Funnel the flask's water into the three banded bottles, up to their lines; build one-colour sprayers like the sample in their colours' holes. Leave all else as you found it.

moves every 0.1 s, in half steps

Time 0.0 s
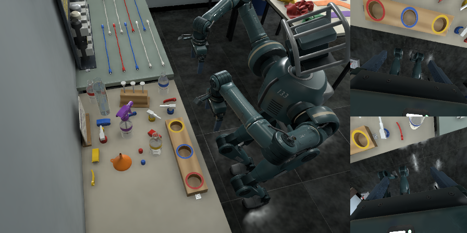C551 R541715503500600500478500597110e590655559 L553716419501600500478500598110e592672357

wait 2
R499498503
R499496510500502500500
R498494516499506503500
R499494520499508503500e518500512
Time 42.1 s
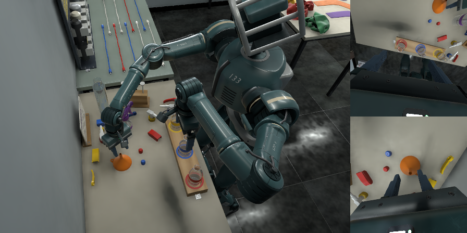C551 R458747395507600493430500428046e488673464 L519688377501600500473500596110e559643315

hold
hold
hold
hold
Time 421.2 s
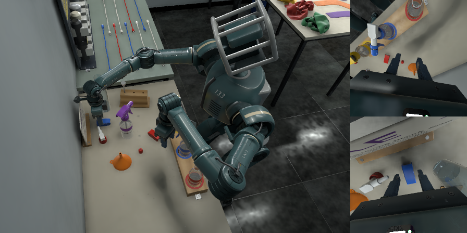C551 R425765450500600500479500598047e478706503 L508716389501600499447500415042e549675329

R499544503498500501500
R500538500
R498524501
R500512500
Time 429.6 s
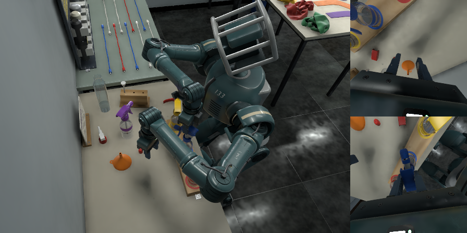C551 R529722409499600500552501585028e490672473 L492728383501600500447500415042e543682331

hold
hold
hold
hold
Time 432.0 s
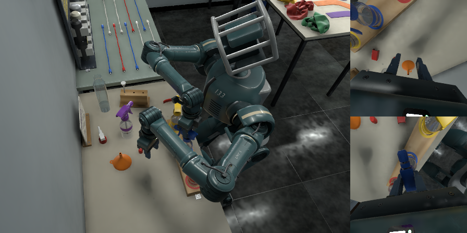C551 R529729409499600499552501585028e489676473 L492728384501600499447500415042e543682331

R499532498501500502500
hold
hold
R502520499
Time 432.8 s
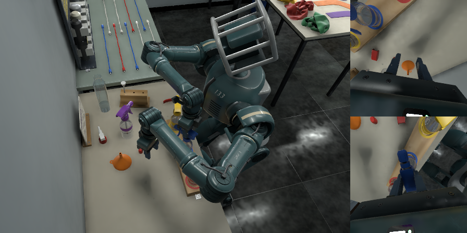C551 R529728409499600500552501585028e489675473 L492728383501600500447500415042e543682331

R501484497499500498500
hold
hold
hold
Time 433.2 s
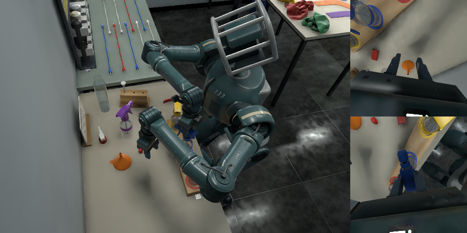C551 R529727409499600500552500585028e489675473 L492728383501600500447500415042e543682331

R500498500
hold
hold
hold
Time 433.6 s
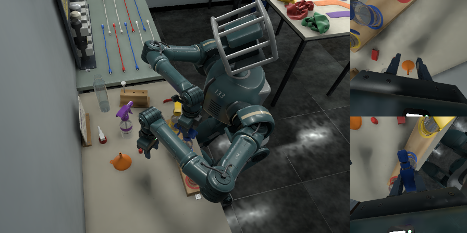C551 R529727409499600500552501585028e489675473 L492728384501600500447500415042e543682331

hold
hold
hold
hold
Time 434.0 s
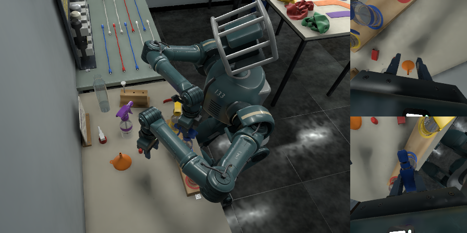C551 R529727409499600500552501585028e489675473 L492728384501600500447500415042e543682331

hold
hold
hold
hold
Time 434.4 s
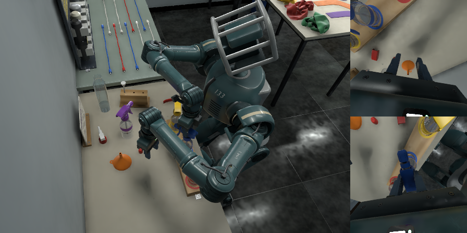C551 R529727409499600500552501585028e489675473 L492728384501600500447500415042e543682331

hold
R499508498498500501500
R497516499497502502500
R498520501
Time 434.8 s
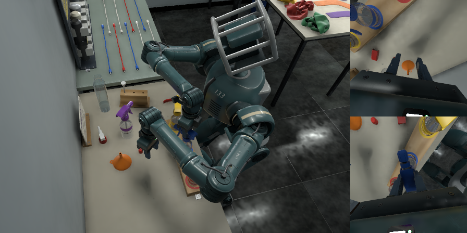C551 R528729409498600499553502585028e489675473 L492728383501600500447500415042e543682331

R498520501
R500524500501500502500
R500532500
R500536500
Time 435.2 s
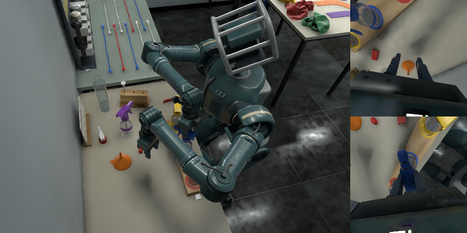C551 R528729409498600499553502585028e489675473 L492728384501600499447500415042e543682331

R498538501
hold
R501534502
R501524502
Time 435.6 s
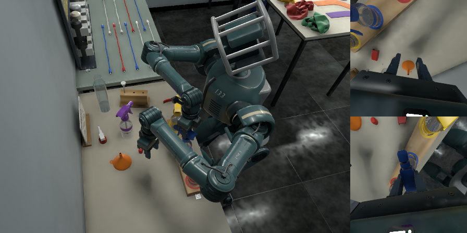C551 R528729409498600499553502585028e489676473 L492728384501600499447500415042e543682331

R501512502
R501500502500500500500
R503490501
R503484501
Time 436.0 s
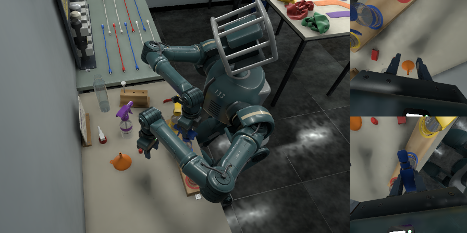C551 R528728409498600499553502585028e489675473 L492728383501600500447500415042e543682331

R500484500
R500492500499500498500
R500496500
hold
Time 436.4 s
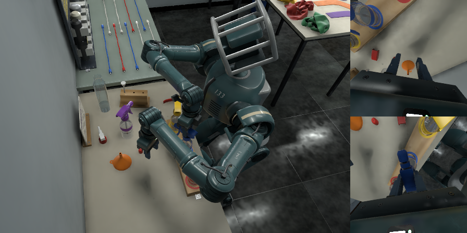C551 R528727409499600499553502585028e489675474 L492728384501600500447500415042e543682331

hold
hold
hold
hold
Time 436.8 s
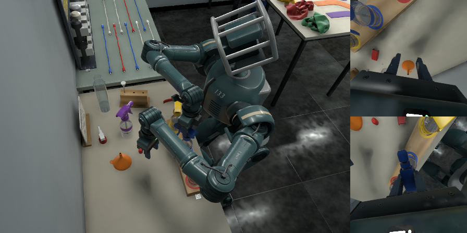C551 R528727409499600499553502585028e489675474 L492728384501600500447500415042e543682331

hold
hold
hold
hold
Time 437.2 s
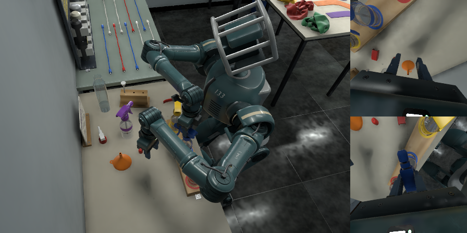C551 R528727409499600499553502585028e489675473 L492728383501600500447500415042e543682331

hold
hold
hold
R500504500
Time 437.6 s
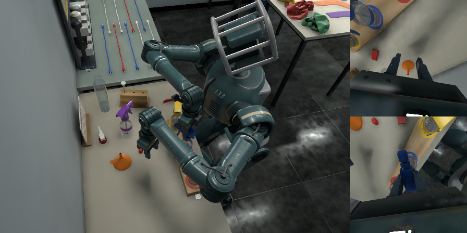C551 R528727409499600499553502585028e489675474 L492728383501600500447500415042e543682331

R500506500
R500508500
R500508500
R500506500
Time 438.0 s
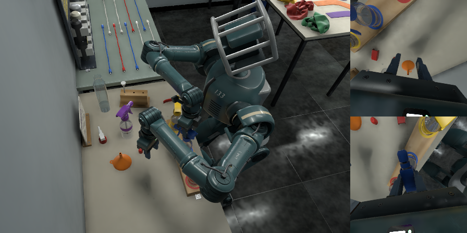C551 R528728409499600499553502585028e489675473 L492728383501600500447500415042e543682331

hold
hold
hold
hold
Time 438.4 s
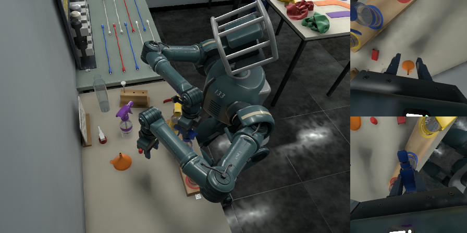C551 R528729409499600499553502585028e488676473 L492728383501600500447500415042e543682331

hold
hold
hold
hold
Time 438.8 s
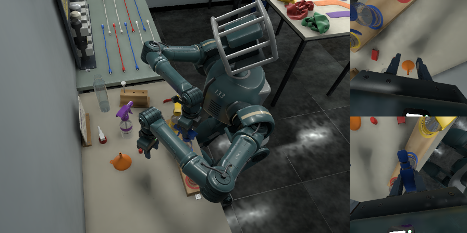C551 R528729409499600499553502585028e488676474 L492728383501600500447500415042e543682331

hold
hold
hold
hold
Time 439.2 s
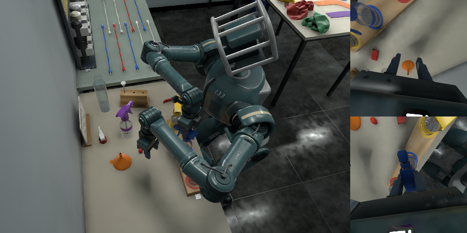C551 R528729409499600499553502585028e488676474 L492728383501600500447500415042e543682331

hold
hold
hold
hold
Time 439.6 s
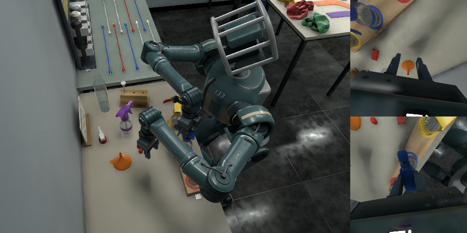C551 R528729409499600499553502585028e488676474 L492728383501600500447500415042e543682331

hold
hold
hold
hold
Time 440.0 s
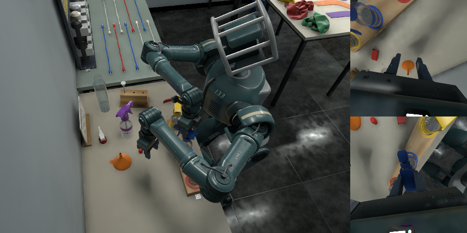C551 R528729409499600499553502585028e488676474 L492728383501600500447500415042e543682331

hold
hold
hold
hold
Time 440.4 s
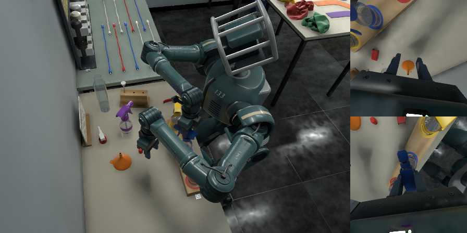C551 R528729409499600499553502585028e488676474 L492728383501600500447500415042e543682331

hold
hold
hold
hold
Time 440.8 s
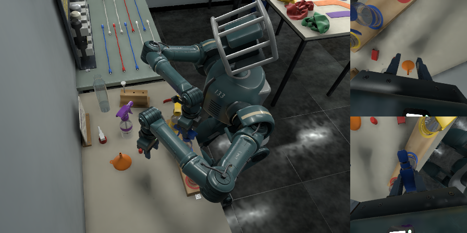C551 R528729409499600499553502585028e488676474 L492728383501600500447500415042e543682331

hold
hold
hold
hold
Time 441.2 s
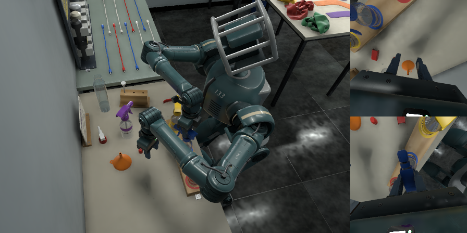C551 R528729409499600499553502585028e488676474 L492728383501600500447500415042e543682331

hold
hold
hold
hold
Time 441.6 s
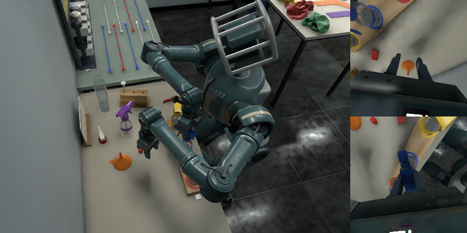C551 R528729409499600499553502585028e488676474 L492728383501600500447500415042e543682331

hold
hold
hold
hold
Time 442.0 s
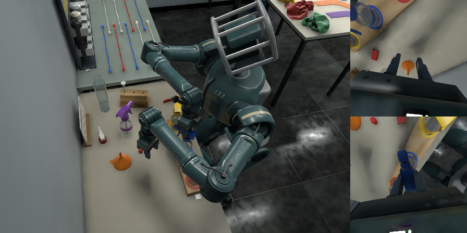C551 R528729409499600499553502585028e488676474 L492728383501600500447500415042e543682331

hold
hold
hold
hold
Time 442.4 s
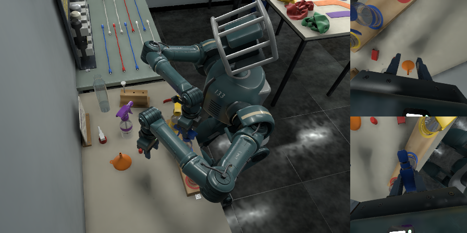C551 R528729409499600499553502585028e488676474 L492728383501600500447500415042e543682331

hold
hold
hold
hold
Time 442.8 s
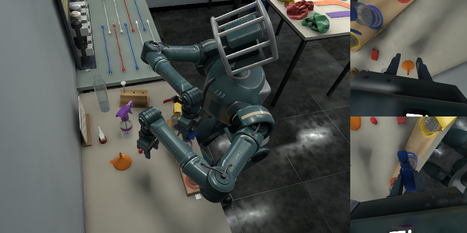C551 R528729409499600499553502585028e488676474 L492728383501600500447500415042e543682331

hold
hold
hold
hold
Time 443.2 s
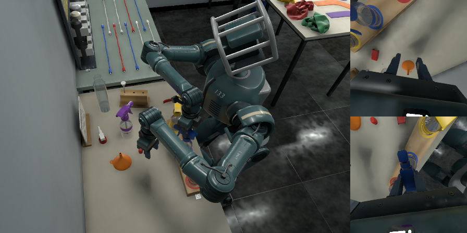C551 R528729409499600499553502585028e488676473 L492728383501600500447500415042e543682331

hold
R500500500500500500519
hold
hold
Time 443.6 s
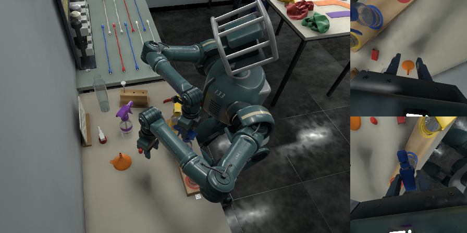C551 R528729409499600499553502585040e488676473 L492728383501600500447500415042e543682331

hold
R500492500
R500470500
R492454510499498503500
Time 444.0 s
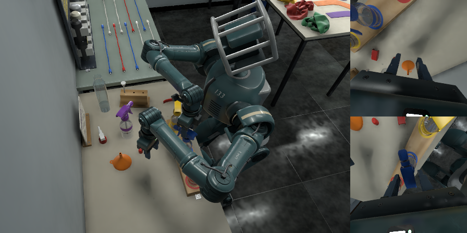C551 R528725409499600499553502585047e489674474 L492728383501600500447500415042e543682331

R473452532500496507500
R448462556503492512500
R425478579504488517500
R414492594505484518500
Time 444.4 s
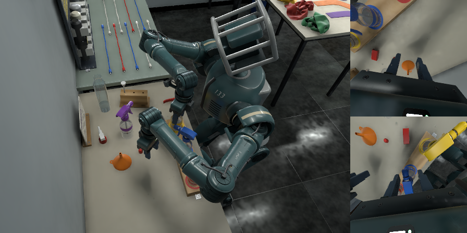C551 R518718420490600499548505588047e486670486 L492728383501600500447500415042e543682331

R408500600506484520500e482502610
R408500600506484520500e492500614
R408498600507484522500e506488621
R408498600507484522500e515494620
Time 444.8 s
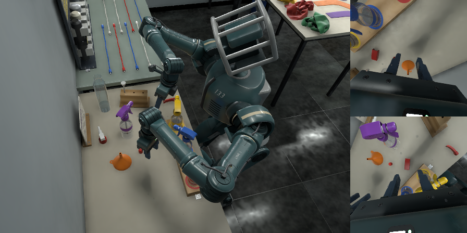C551 R498718441476597501536508593047e484670510 L492728383501600500447500415042e543682331

R408498600509484521500e519510615
R408502600509486521500e522526608
R410506599509486521500e528532604
R410512596511486519500e532538599
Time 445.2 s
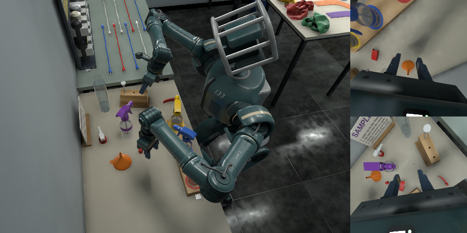C551 R476718464459591503522507597047e489675535 L492728384501600500447500415042e543682331

R412524595511486519500e538544593
R415536593511486519500e542548585
R419544588511486519500e545550578
R432546574509488518500e540550560
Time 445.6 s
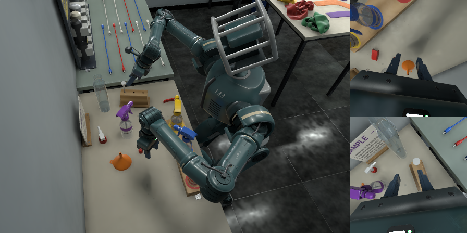C551 R458726483447585504512503599047e498685554 L492728384501600500447500415042e543682331

R451534552509492513500
R470520530506494508500
R484508513 L500500500
hold
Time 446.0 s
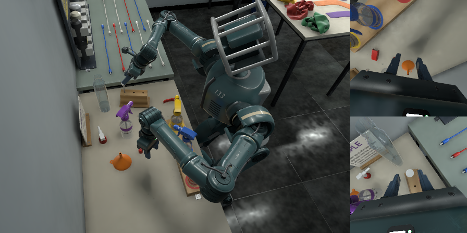C551 R452730489442582504508500600047e502690560 L492728384501600500447500415042e543682331

hold
R502500499
hold
hold
